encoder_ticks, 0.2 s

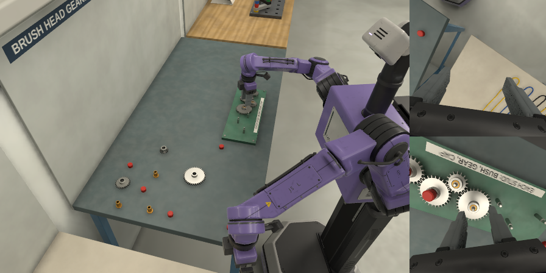R joints 141 114 46 119 -58 -129 45, 351 -485 93, 0 -1 -100, -22 97 -1, 40. L joints 155 2 -17 92 27 -75 6, 514 365 240, 0 0 -100, -7 100 0, 94. Torso joints 767. Base. Camera 618 713 1063, -4 -70 -71, -100 6 -1
3650,3345,2577,3407,1389,577,2558,40,3810,2070,1852,3096,2356,1198,2115,94,767,0,0,2048

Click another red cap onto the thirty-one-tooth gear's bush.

3653,3249,2513,3465,1385,677,2635,40,3810,2071,1852,3095,2356,1197,2115,94,767,0,0,2048
